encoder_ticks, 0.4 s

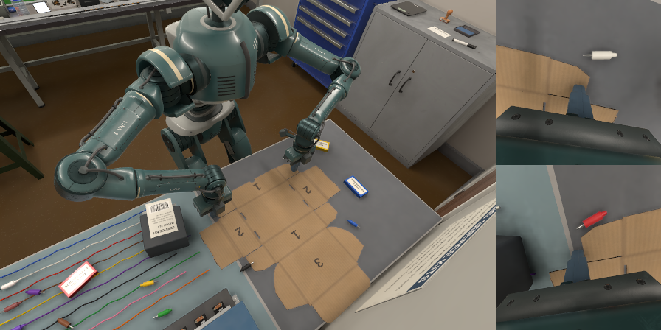R joints 89 70 -123 132 66 -67 80, 289 -273 15, -1 -1 -100, 22 98 -1, 0. L joints 74 31 -99 112 70 -79 71, 368 80 15, 1 0 -100, 22 97 0, 0. Torso joints 390. Base. Camera 588 -535 813, -35 49 -79, 74 67 9
3064,2846,648,3554,2799,1291,2958,0,2886,2398,924,3317,2840,1144,2854,0,390,0,0,2048

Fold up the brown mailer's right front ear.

3059,2844,646,3549,2794,1296,2959,0,2881,2397,921,3312,2836,1149,2852,0,389,0,0,2048
